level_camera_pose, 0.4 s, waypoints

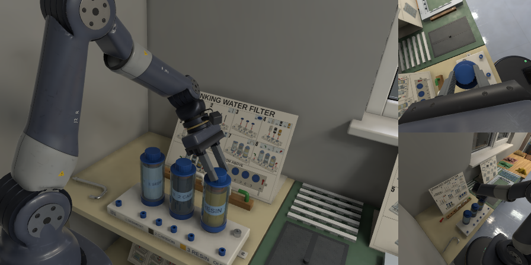R 77 475 715, 45 83 -32, -57 -1 -82, 43. Base. Camera 686, 3 45 89, 100 -6 0
R519619429545583468443499418043 B500500500

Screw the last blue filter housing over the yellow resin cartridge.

R519619429502583444400499496033
